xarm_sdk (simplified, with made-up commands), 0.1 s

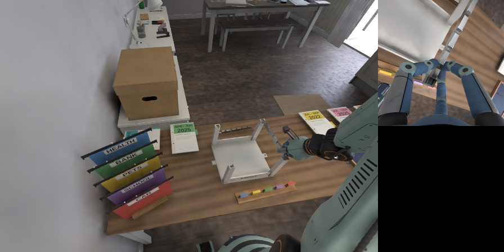R 350 -270 927, 47 0 -88, 3 -100 2, 3, tips 0 -15 145, 3 5 145, -6 5 144. Base. Camera 47 198 1538, 63 -10 -77, -16 -99 0
arm.set_servo_cartesian([350.2, -270.1, 927.0, 178.8, -28.2, 2.2])
arm.set_gripper_position(18)
arm.move_thumb(0.0, -14.8, 145.0)
arm.move_index(3.1, 5.0, 145.0)
arm.move_middle(-6.4, 4.7, 143.7)
base.move(0.0, 0.0, 0.0)

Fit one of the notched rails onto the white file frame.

arm.set_servo_cartesian([350.0, -270.1, 920.9, 178.5, -27.3, 2.4])
arm.set_gripper_position(167)
arm.move_thumb(0.0, 11.5, 128.8)
arm.move_index(-25.6, -15.3, 116.0)
arm.move_middle(21.3, -12.5, 118.9)
base.move(-0.1, 0.0, 0.0)
